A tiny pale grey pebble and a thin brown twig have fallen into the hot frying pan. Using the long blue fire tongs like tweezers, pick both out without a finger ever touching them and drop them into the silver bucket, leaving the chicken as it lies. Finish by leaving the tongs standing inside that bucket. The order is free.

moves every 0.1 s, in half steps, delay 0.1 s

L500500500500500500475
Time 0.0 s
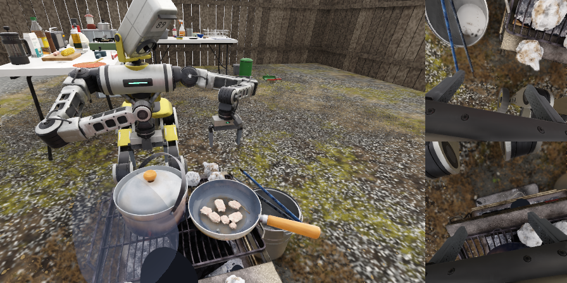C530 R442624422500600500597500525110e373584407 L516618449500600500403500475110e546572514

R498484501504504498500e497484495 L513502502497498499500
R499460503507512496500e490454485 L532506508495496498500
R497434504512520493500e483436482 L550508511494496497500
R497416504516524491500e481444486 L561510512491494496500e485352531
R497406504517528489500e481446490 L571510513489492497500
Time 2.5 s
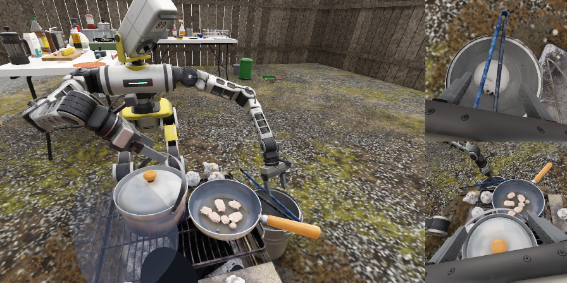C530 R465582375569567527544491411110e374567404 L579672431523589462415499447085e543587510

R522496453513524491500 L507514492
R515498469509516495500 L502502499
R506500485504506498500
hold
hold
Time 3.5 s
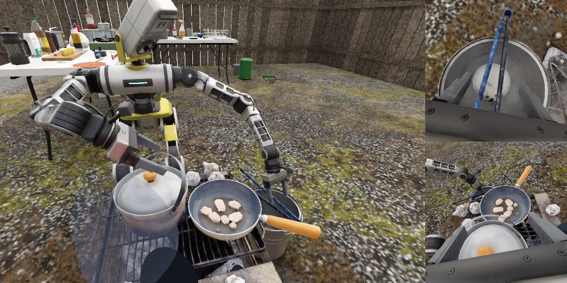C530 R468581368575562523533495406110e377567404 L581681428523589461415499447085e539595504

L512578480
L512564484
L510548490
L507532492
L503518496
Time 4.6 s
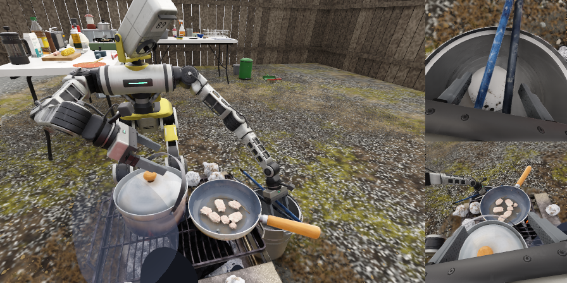C530 R468581368575562523533495406110e377567404 L584697424523589461415499447085e528607487

L500500500500500500460
L500500500500500500460
L500500500500500500490
L500502500500500500490
L500500500500500500470
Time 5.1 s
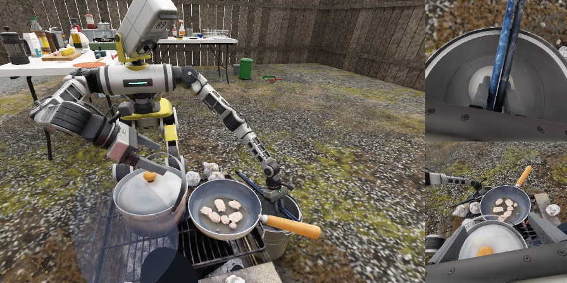C530 R468581368575562523533495406110e377567404 L584697424523589461415499447030e529607487

hold
hold
hold
hold
L501476502496498497500
L499448503494496494500
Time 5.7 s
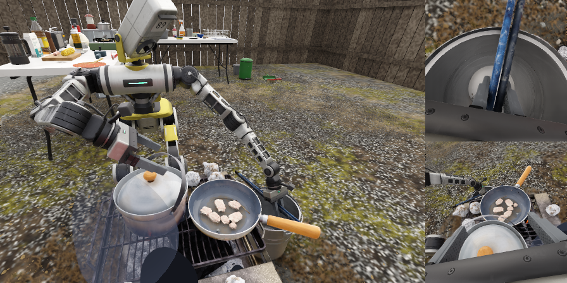C530 R469581368575562523533495406110e377567404 L584695424525588460416499446023e530606490

L497424504492496490500
R500500500 L492410502490496490500
L493400504485494490500
L492396502483492486500
L494398501480492481500
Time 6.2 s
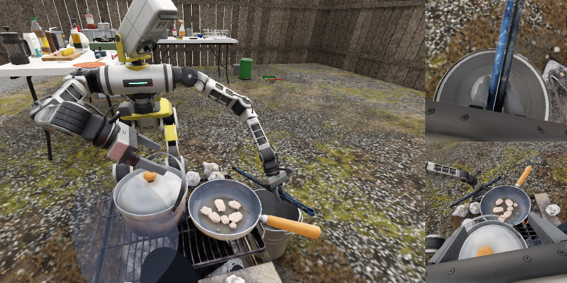C530 R468581368575562523533495406110e377567404 L583675425535581453418502442023e539595506

L494400501478490480500
L496402500475490479500
L496402500477490479500e511448533
L496402502476490477500
L496402502476490477500
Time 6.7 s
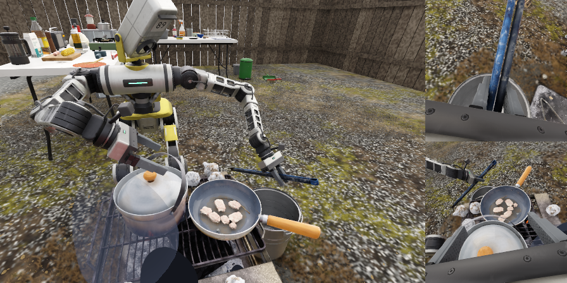C530 R469581368575562523533495406110e378567404 L581648425554562442424505435023e543582519

L496404505477490479500
L496402505477490479500
L495402503477490479500
L494404501476490477500
L493404504476490477500
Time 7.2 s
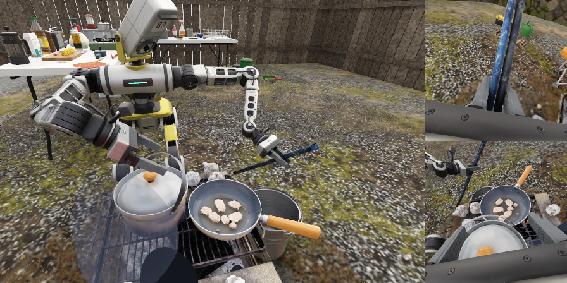C530 R468581368575562523533495406110e377567404 L580623426569535437431505427023e546561519

L495408507475488479500
L497414506477488479500
L498422505479490479500
L497434504481492483500
L497448504486494487500e499488498
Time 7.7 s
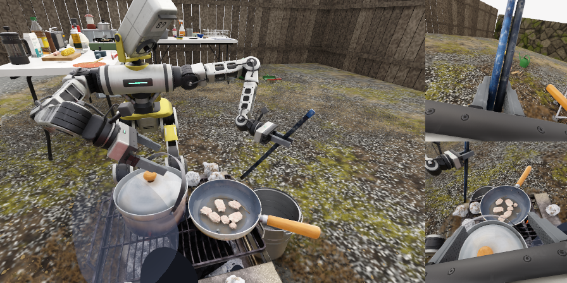C530 R468581368575562523533495406110e377567404 L578600427579507439439501421023e546550515

L497472504492496493500e499496494
hold
L500500500500500500500
hold
L500500500500500500510
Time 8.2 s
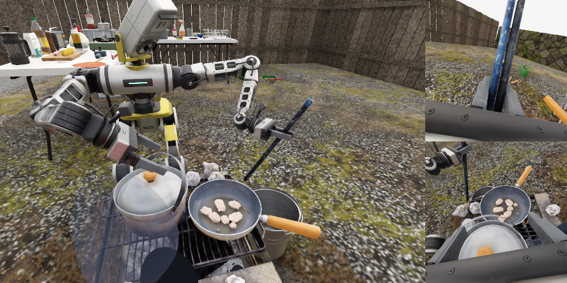C530 R468581368575562523533495406110e377567404 L578595428581500441441500419023e546549514

L500500500500500500506
hold
hold
L500496500500500500497
L499478498
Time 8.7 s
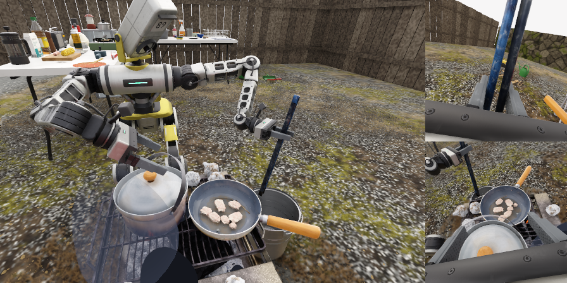C530 R468581368575562523533495406110e377567404 L578595428581500441441500419027e546549514

L499456498
L499426498
L500404500e466392500
L500390500e455388509
L500390500e450404516
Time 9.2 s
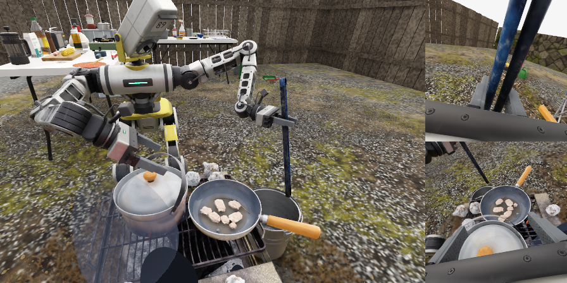C530 R468581368575562523533495406110e377567404 L578578428580500441441500420027e542533513

L498392496e449420523
L492392490e448432522
L484396479500502500500e459452525
L476398472500506500500e471472525
L470400466500506500500e483488523
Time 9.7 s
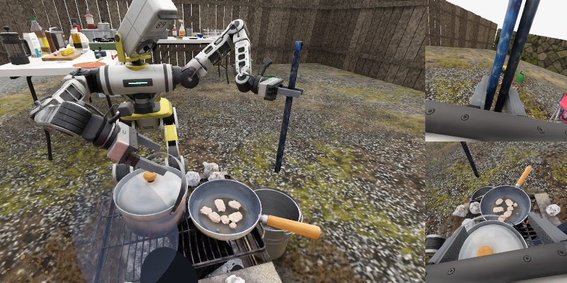C530 R468581368575562523533495406110e377567404 L575550425580500440440500420027e529513519

L463406458500506500500e493496508
L453422448500510500500e498494492
L443438438499514498500e503496476
L433462427499518498500e508500461
L425484422500520500500e509498450
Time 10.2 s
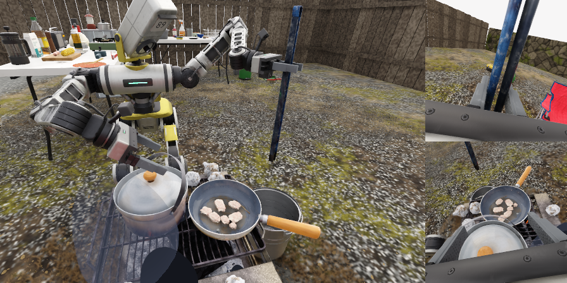C530 R468581368575562523533495406110e377567404 L563529411574500433433500426027e527510519

L422494420500522500500e512502443
L421498418500522500500e509502438
L422506420500522500500e509508433
L421512423499522498500e504508432
L430528431499518498500e507518430
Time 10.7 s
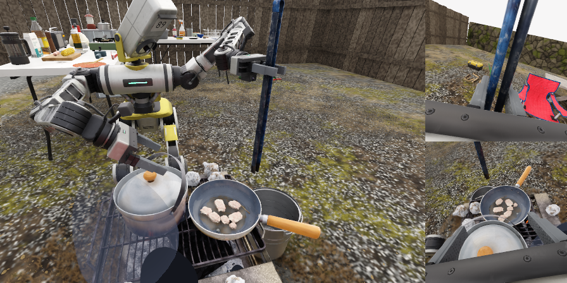C530 R468581368575562523533495406110e377567404 L542529390560501420420500440027e529510503

L440542441500514500500e505520434
L460542460500508500500e509524450
L476530477500506500500e510524469
L491516491e510518485
hold
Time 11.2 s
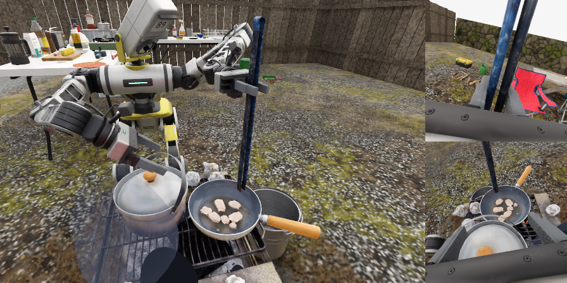C530 R468581368575562523533495406110e377567404 L531538378553500415415500447027e531516488

L500500500
hold
hold
L502508499
L502522499
L504540498503500501500
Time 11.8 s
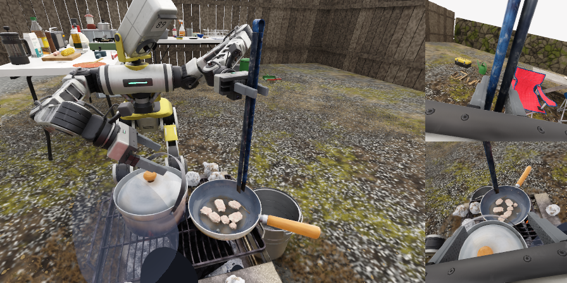C530 R468581368575562523533495406110e377567404 L531540378552500415415500448027e532517487

L505550497504500503500
L504544498504500503500
L502532499
hold
hold
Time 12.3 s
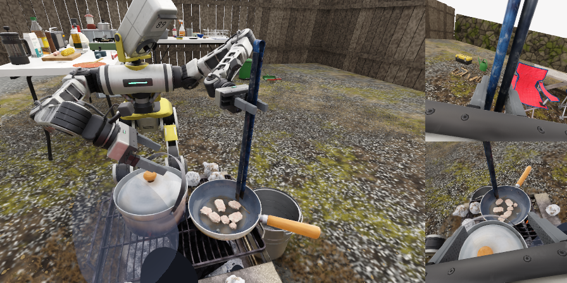C530 R468581368575562523533495406110e377567404 L532549378552503415415500448027e533520484

L500498500
hold
L500498500
L500486500
L501476502
L501480502
hold
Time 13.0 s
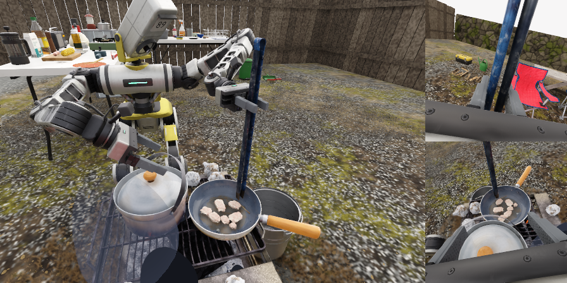C530 R468581368575562523533495406110e377567404 L532547378552503415415500447027e533520485

hold
hold
L500500500500500500503
hold
hold
L500498500
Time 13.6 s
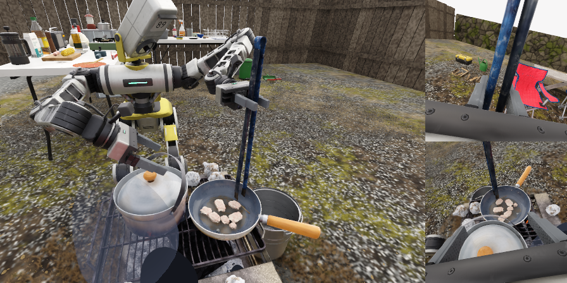C530 R468581368575562523533495406110e377567404 L532546378552503415415500448031e533519486

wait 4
L501500497
L503502489500502500500
L506506481500506500500
L508508473500508500500
L509508470501508502500
L507506471501508502500
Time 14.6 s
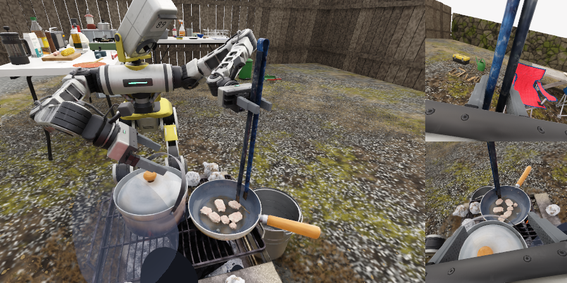C530 R468581368575562523533495406110e377567404 L534548373549503413413500451031e533521483

L506506478
L504504486502504499500
hold
hold
hold
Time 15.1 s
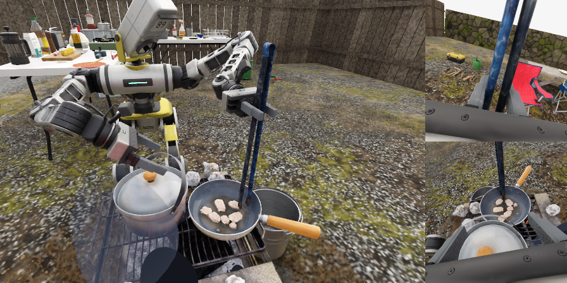C530 R468581368575562523533495406110e377567404 L535549369545504411411500454031e533522482

L503502501
L504506500
L504510500
L501512502
L498512501
L500512500
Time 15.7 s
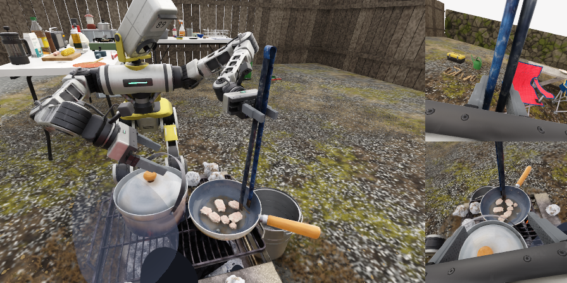C530 R468581368575562523533495406110e377567404 L535551369546504411411500454031e534523482

L500512500
L500510500
L500506500
L500506500500500500500
hold
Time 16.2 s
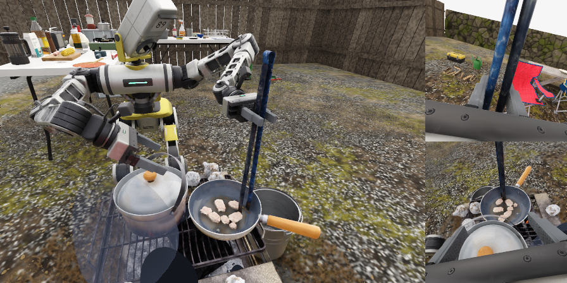C530 R468581368575562523533495406110e377567404 L535553369546504411411500454031e534524481

hold
L500502500500500500490
L500502500500500500490
L500502500500500500490
hold
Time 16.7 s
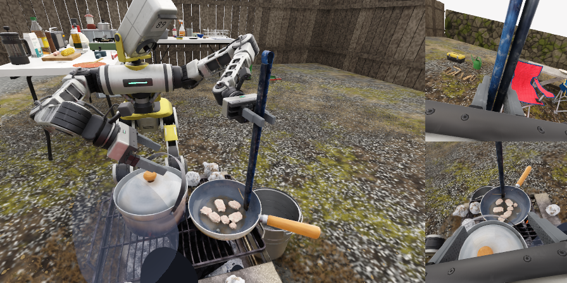C530 R468581368575562523533495406110e377567404 L535553369546504411411500454023e534524481

hold
L500500500500500500495
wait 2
L502492499
L502484499
L500468500e490480508
L498456501
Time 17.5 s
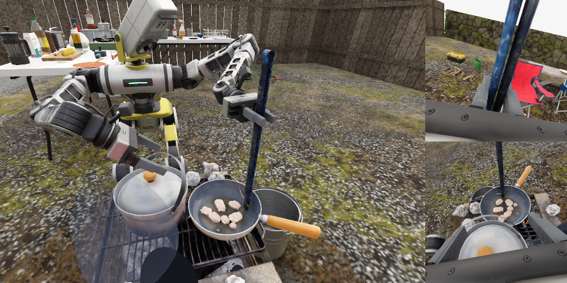C530 R468581368575562523533495406110e377567404 L536552369546504411411500454023e534523482

L498444501
L500440500
L500440500
L500448500
L500468500
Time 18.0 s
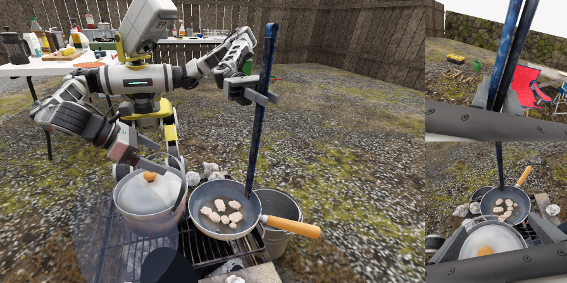C530 R468581368575562523533495406110e377567404 L535537369546504411411500454023e531517485

hold
hold
hold
L507496508500498500500
L511492517500496500500
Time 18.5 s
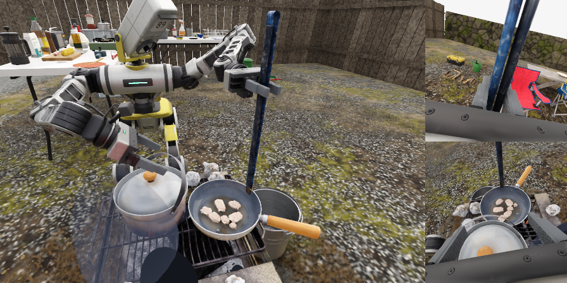C530 R468581368575562523533495406110e377567404 L535535369546504411411500454023e530516486

L523488533500492500500
L534486550500488500500
L548484567498484501500
L558488580497480499500
L564494588499476498500e519518567
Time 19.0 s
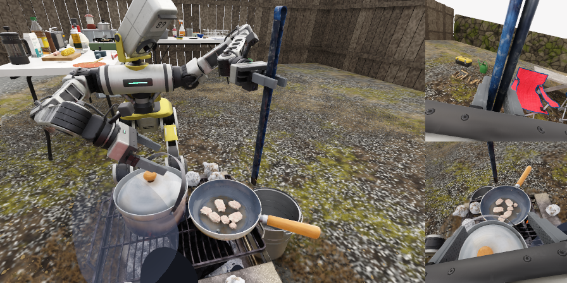C530 R468581368575562523533495406110e377567404 L543532380553503415415500447023e533517495

L566500591499474498500
L564506592497474499500
L564520591497474499500
L558540580499478498500
L553560571499484498500e527588549
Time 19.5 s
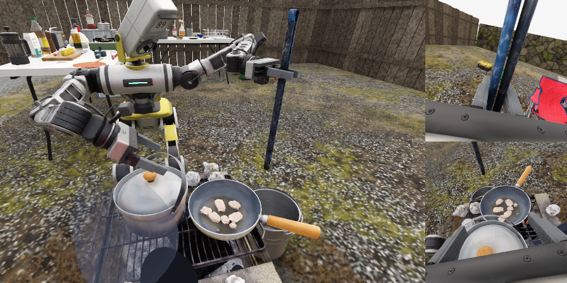C530 R468581368575562523533495406110e377567404 L560533404570501429429500430023e540527512

L543570558498488501500e521590543
L530572547498492501500e505548534
L529576544500492500500e491498530
L534580550502492499500
L536588549500492500500
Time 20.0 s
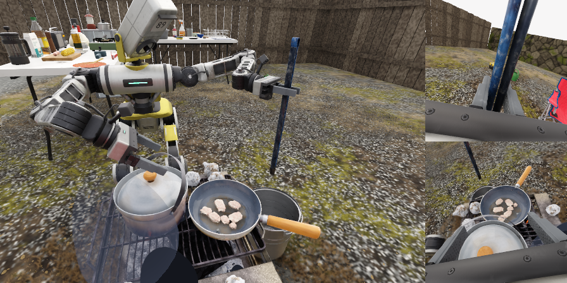C530 R468581368575562523533495406110e377567404 L571553420578500437437500422023e542540525

L531594544500492500500
L526600534501494502500
L517602523
L509604511501498502500
L502606504
